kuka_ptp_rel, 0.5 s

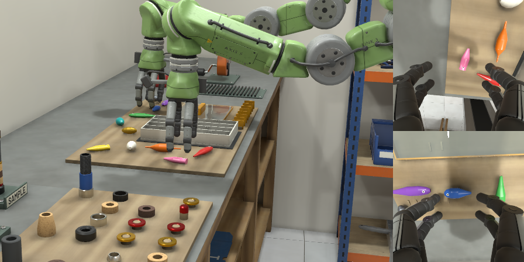R joints 9 25 35 40 140 119 47, 632 -284 843, 6 -1 -100, 12 99 0, 63, tips 18 -39 147, 18 39 146, -18 40 147, -18 -39 147. L joints 1 -22 77 54 126 140 -145, 479 203 871, 0 0 -100, 0 -100 0, 93, tips 18 55 147, 18 -54 147, -18 -54 147, -18 54 147. Torso joints 694. Base. Camera 320 1562 1262, 9 -96 -26, -99 -10 3

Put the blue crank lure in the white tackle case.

R: PTP_REL {A1 -0.02, A2 0.60, A3 -2.64, A4 -0.16, A5 1.82, A6 -3.29, A7 1.84}
R: GRIP(62.7)
L: GRIP(93.2)
